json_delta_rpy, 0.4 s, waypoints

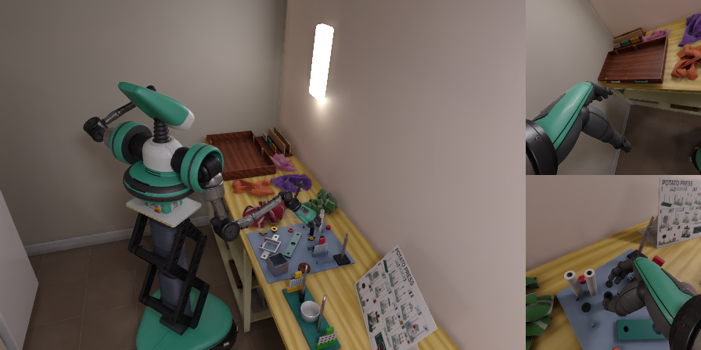R 422 -557 922, 51 -10 -86, -19 -98 0, 38, tips 15 21 125, 24 73 125, 6 74 125, -10 40 66, -21 39 60. L 395 314 1250, 0 0 -100, -100 0 0, 96, tips 15 12 123, 21 -106 124, 4 -106 125, -13 -107 122, -28 -104 102. Base. Camera -960 -1010 2044, 75 41 -52, 50 -86 4

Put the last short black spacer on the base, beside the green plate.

{"right": {"position": {"x": 4.5, "y": 0.7, "z": -11.3}, "rotation": {"roll": 0.0, "pitch": 0.0, "yaw": -0.5}, "thumb": {"thumb_x": 0.1, "thumb_y": -0.2, "thumb_z": 0.0}, "index": {"index_x": 0.0, "index_y": -0.4, "index_z": 0.0}, "ring": {"ring_x": 0.0, "ring_y": 0.1, "ring_z": 0.1}, "little": {"little_x": 0.2, "little_y": -0.1, "little_z": 0.0}}, "left": {"position": {"x": -0.9, "y": -0.4, "z": 0.2}}, "base": {"forward": 0.0, "left": 0.1, "turn_left": 0.0}}
